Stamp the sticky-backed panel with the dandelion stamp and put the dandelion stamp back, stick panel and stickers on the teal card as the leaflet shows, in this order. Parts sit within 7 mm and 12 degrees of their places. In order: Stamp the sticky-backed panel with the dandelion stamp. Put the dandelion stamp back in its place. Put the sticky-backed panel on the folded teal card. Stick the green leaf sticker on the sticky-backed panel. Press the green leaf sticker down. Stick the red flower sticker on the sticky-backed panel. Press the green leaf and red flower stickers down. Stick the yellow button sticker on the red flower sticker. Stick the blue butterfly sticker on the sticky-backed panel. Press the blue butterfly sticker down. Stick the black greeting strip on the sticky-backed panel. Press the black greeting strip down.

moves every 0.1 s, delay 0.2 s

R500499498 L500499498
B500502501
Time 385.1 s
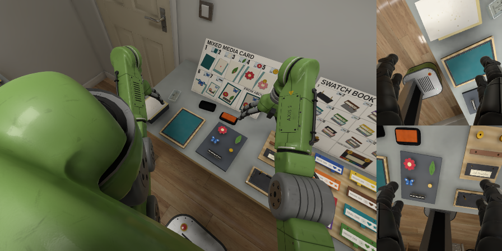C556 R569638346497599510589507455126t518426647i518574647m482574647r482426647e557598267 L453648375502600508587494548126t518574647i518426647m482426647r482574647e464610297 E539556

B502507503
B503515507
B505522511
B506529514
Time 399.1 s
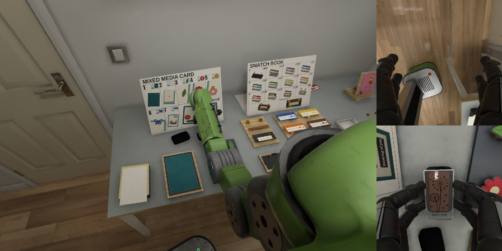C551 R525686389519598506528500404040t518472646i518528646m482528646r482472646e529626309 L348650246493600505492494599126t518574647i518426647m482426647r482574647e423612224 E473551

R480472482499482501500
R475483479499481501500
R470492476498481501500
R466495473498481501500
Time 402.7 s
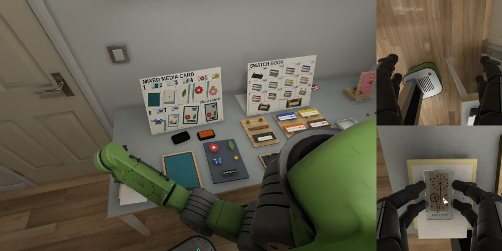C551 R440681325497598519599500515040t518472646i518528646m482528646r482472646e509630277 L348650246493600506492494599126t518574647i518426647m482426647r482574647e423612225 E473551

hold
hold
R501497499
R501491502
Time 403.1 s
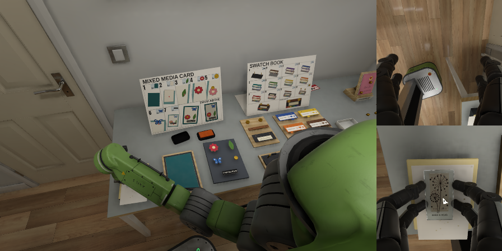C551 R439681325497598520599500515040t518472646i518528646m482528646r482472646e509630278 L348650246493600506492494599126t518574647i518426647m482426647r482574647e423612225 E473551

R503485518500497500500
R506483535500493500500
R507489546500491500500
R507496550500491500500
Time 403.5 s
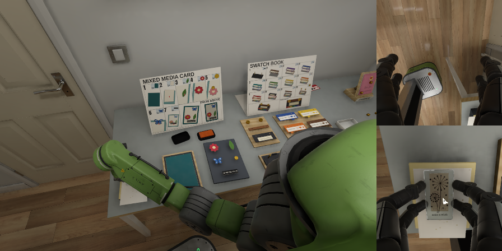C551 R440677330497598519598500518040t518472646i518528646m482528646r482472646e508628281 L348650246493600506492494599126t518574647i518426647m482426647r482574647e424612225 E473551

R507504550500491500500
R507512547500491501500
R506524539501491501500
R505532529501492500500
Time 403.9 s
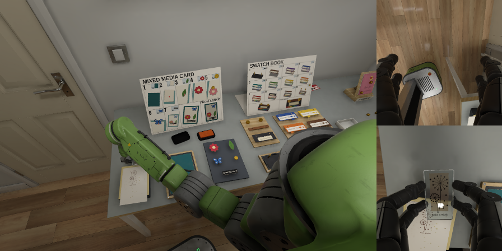C551 R443677352494598517595500532040t518472646i518528646m482528646r482472646e504624292 L348650246493600506492494599126t518574647i518426647m482426647r482574647e423612224 E473551

R504527515
R502516504501499501500
R502509499
R502507497t500510497i500482494
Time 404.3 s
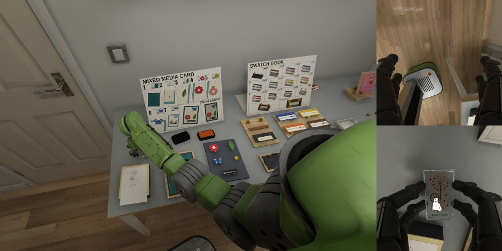C552 R444689362493598517592500540028t518478645i518522645m482528646r482472646e503625297 L348650246493600506492494599126t518574647i518426647m482426647r482574647e424612224 E473551

hold
hold
hold
R501504499501500501500t500505498i500490497m500487497r500513497
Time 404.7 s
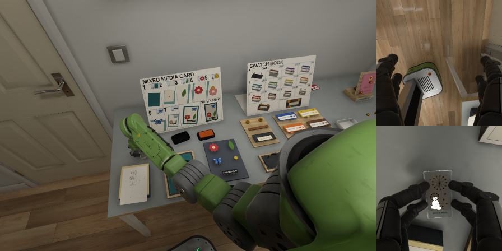C551 R444689363492598519592500540029t518478645i518522645m482528646r482472646e503625297 L348650246493600506492494599126t518574647i518426647m482426647r482574647e423612225 E473551

R501500499503500501500t500501500i500499500m500499500r500501500
R501499499502500501500t500499500i500501500m500501500r500499500
Rt500498500i500502500m500502500r500499500
R501498499t500497500i500503500m500502500r500498500
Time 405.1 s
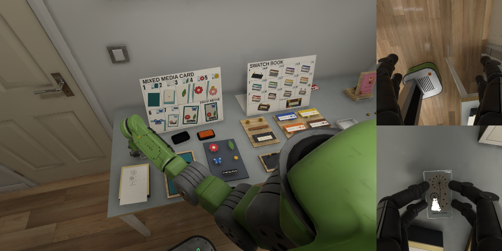C551 R444689363491597521592499540029t518478645i518523645m482529646r482470646e505626295 L348650246493600506492494599126t518574647i518426647m482426647r482574647e423612225 E473551

R502495499t500497500i500503500m500502500r500498500
R502491499t500490501i500511501m500508500r500492500
R501486499t500490501i500511501m500507500r500493500
R501479500t500491501m500505500r500496500
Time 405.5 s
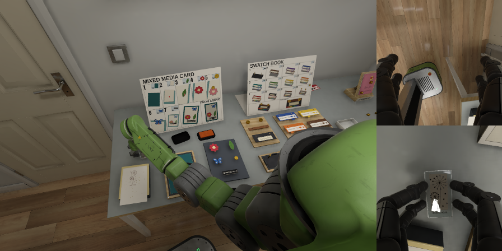C551 R444688362491597521592500540035t518474645i518526645m482531646r482468646e505626295 L348650246493600506492494599126t518574647i518426647m482426647r482574647e424612224 E473551

R501475500t500495501r500499500
R501483499i500502500
hold
R501499500
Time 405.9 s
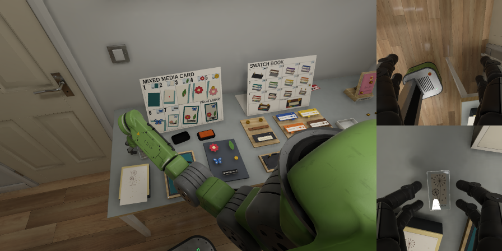C551 R444679363491597522592500540056t518464646i518536646m482537646r482463646e505624295 L348650246493600506492494599126t518574647i518426647m482426647r482574647e423612224 E473551

hold
hold
hold
R502499499
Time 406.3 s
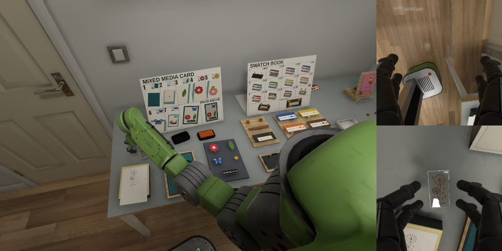C551 R444679362491597521592500540057t518463647i518536646m482537646r482463646e505624295 L348650246493600506492494599126t518574647i518426647m482426647r482574647e423612224 E473551

hold
hold
hold
R502490500501500504500t500506500i500495500m500495500r500505500
R503480500502499508500t500511500i500489500m500489500r500511500
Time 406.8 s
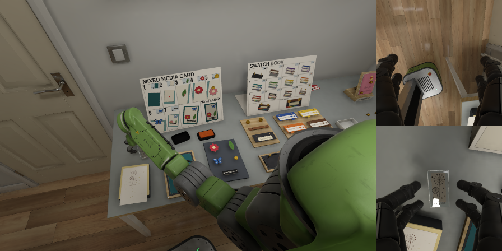C551 R444679362491597521592500540057t518463647i518536646m482537646r482463646e505624295 L348650246493600506492494599126t518574647i518426647m482426647r482574647e423612224 E473551

R503476499503499510500t500512499i500488500m500488500r500512500
R502477499503499509500t500513499i500489500m500488500r500512500
R502486499501500506500t500510500i500489500m500488500r500512500
R501496499500500502500t500504499i500495499m500494499r500505499
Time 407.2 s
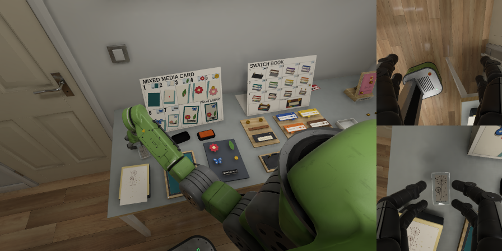C551 R444668362477594525590511541030t518478646i518524646m482524647r482476646e510626292 L348650246493600506492494599126t518574647i518426647m482426647r482574647e423612225 E473551

Rt500500501i500499500m500499500r500501500
R501500500t500502500i500497500m500497500r500503500
Rt500506499i500492498m500491498r500509498
Rt500502500i500499500m500498500r500502500
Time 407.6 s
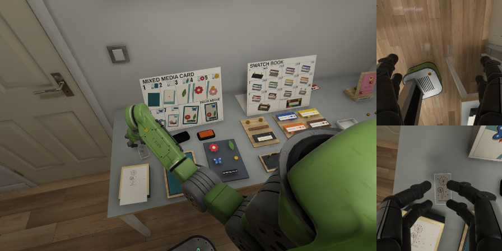C551 R444668362477594525590511541022t518481647i518519646m482519646r482481646e511626291 L348650246493600505492494599126t518574647i518426647m482426647r482574647e423612224 E473551

Rt500503499i500497499m500497499r500503499 B497500500
Rt500499501i500502502m500502501r500498501 B487503500
Rr500499501 B473507499
Ri500501501 B460511499
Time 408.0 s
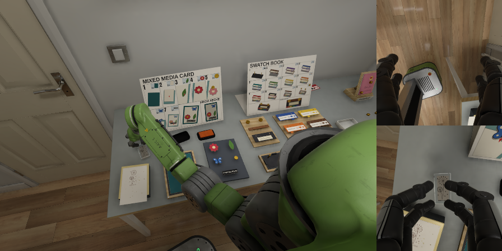C552 R445669361477594525590511541016t518484646i518517646m482516646r482484646e511626290 L349650245493600505492495600126t518574647i518426647m482426647r482574647e424612223 E473551

Rt500499500 B452512499
B451512499
B457511500
B470508500
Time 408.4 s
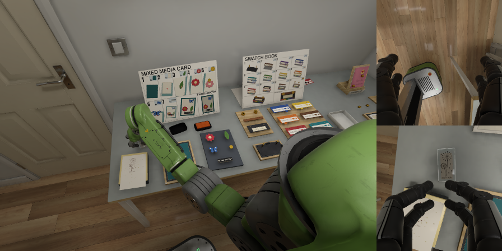C551 R444668362477594526590511541018t518483646i518517647m482517646r482483647e511627292 L349649246493600506492493599126t518574647i518426647m482426647r482574647e424612225 E473551

B486504500
hold
hold
hold
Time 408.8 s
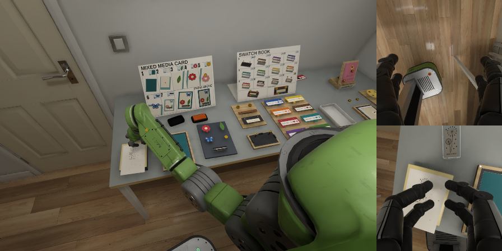C551 R444669363477594525590511541018t518483646i518517646m482517646r482483647e510626293 L348650247493600506492494599126t518574647i518426647m482426647r482574647e423612225 E473551

hold
hold
hold
hold
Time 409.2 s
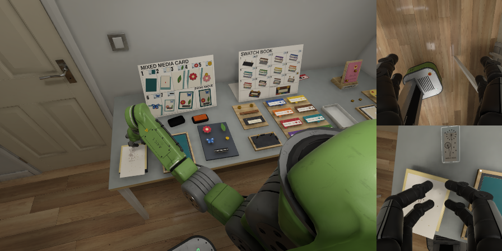C551 R444668362477594526590511541018t518483646i518517646m482517646r482483647e511626292 L348650246493600506492494599126t518574647i518426647m482426647r482574647e423612225 E473551

hold
hold
R499501487501516504500
R497501472502531508500
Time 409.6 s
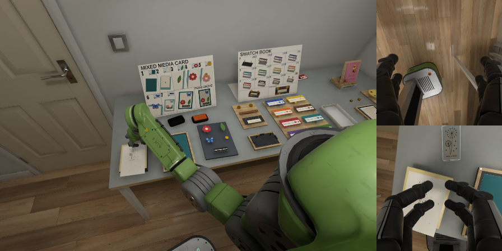C552 R444669362477594526592512538018t518483646i518517646m482517646r482483647e511626291 L348650246493600505492494600126t518574647i518426647m482426647r482574647e423612224 E473551

R496501466502536510500
R495501467503536511500
R495503469503536513500
R495504471503535514500
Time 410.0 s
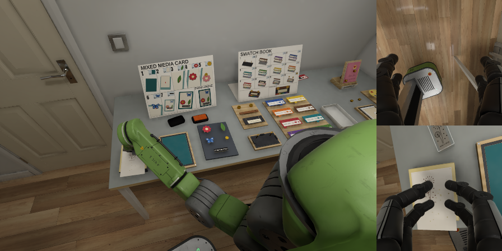C551 R442669350480590540597524494018t518483646i518517646m482517646r482483647e514632281 L348650246493600506492494599126t518574647i518426647m482426647r482574647e423612225 E473551

R496504473503534516500
R496504474504534517500
R496504475504533519500
R497505476505532520500
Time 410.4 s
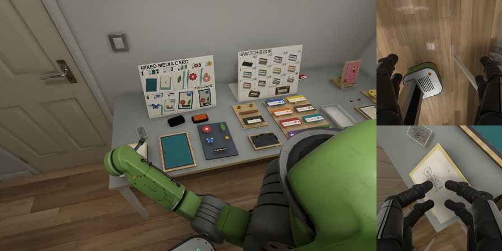C551 R439671337485582556568549446018t518483646i518517646m482517646r482483647e517637272 L348650246493600505492494599126t518574647i518426647m482426647r482574647e423612225 E473551

R497507476504528518500
R496510477504524517500
R497513481504521516500
R499514485504517514500
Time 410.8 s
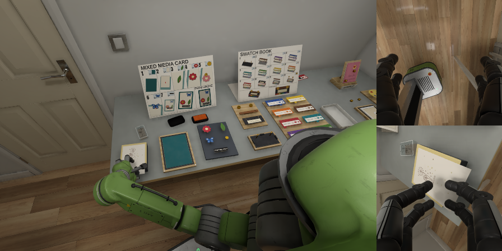C551 R437674328489574567526567431018t518483646i518517646m482517646r482483647e519640268 L348650246493600506492494599126t518574647i518426647m482426647r482574647e423612225 E473551

R500509492502510509500
R501503497
hold
hold
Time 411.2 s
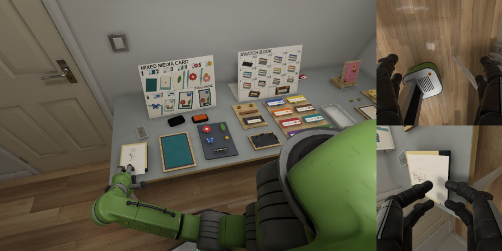C551 R437678325490570570510571430018t518483646i518517646m482517646r482483647e519641266 L348650246493600506492494599126t518574647i518426647m482426647r482574647e423612225 E473551

R501505501
R501511502
R501512502
R501510502
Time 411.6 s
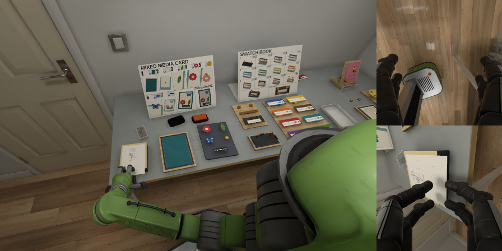C551 R437680325490571570510571430018t518483646i518517646m482517646r482483647e519642266 L348650246493600506492494599126t518574647i518426647m482426647r482574647e423612225 E473551

R501507503
R501506503
R501505504
R500503505
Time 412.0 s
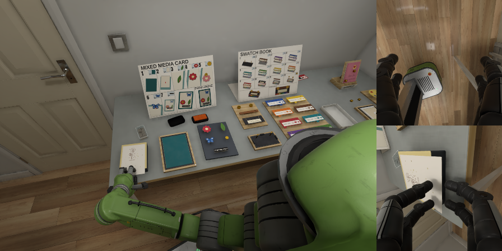C551 R437684327490571570511571430018t518483646i518517646m482517646r482483647e519642266 L348650246493600506492494599126t518574647i518426647m482426647r482574647e423612225 E473551

R500501507
R500500507
hold
R501499501
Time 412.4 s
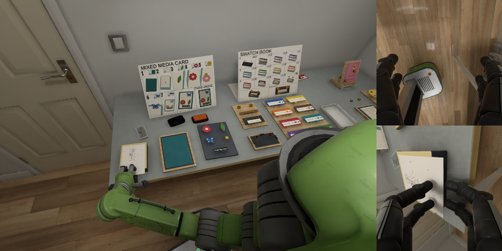C551 R436685330490571570510571430018t518483646i518517646m482517646r482483647e518642267 L348650246493600506492494599126t518574647i518426647m482426647r482574647e423612225 E473551

hold
hold
R502500497505501501500t500502500i500497500m500498500r500503500
R502501495509501501500t500505500i500495500m500496500r500505500
R502501494511500502500
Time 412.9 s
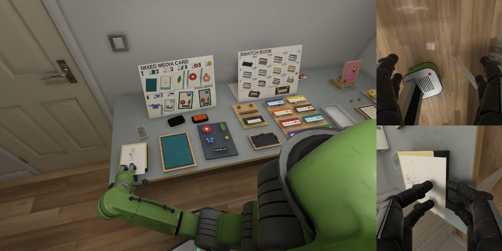C551 R437685330490569572510573432018t518483646i518517646m482516646r482483647e518642267 L348650246493600506492494599126t518574647i518426647m482426647r482574647e423612225 E473551

R502500496512500502500t500505500i500495500m500496500r500505500
R502502496512500502500t500505500i500495500m500496500r500505500
R501502496511500502500t500505500i500495500m500496500r500505500
R501501497511500502500t500505500i500495500m500496500r500505500
